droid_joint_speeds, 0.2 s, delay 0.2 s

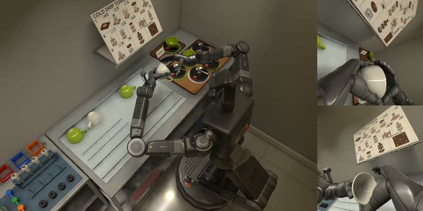R joints 118 59 -85 127 -130 31 -58, 501 -47 300, 17 92 -35, 96 -8 25, 96, tips 15 -21 118, 21 114 119, 4 115 120, -13 116 117, -27 109 99. L joints 101 45 -71 106 116 -33 86, 508 -16 289, -31 -95 0, -88 29 37, 87, tips 15 5 125, 20 -98 125, 4 -96 125, -12 -92 122, -28 -93 108. Torso joints 154. Base. Camera -79 755 1284, 37 -45 -81, -77 -64 0

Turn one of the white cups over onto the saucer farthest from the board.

[-0.12, -0.16, 0.07, -0.01, -0.23, 0.11, 0.17, 0.00, 0.000, 0.021, 0.010, 0.000, -0.013, 0.007, 0.000, -0.021, 0.011, 0.000, -0.021, 0.011, 0.000, -0.017, 0.014, 0.00, 0.00, 0.00, 0.00, 0.00, 0.00, 0.00, 0.25, 0.000, 0.000, 0.000, 0.000, 0.000, 0.000, 0.000, 0.000, 0.000, 0.000, 0.000, 0.000, 0.000, 0.000, 0.000, 0.000, 0.000, 0.000, 0.00]
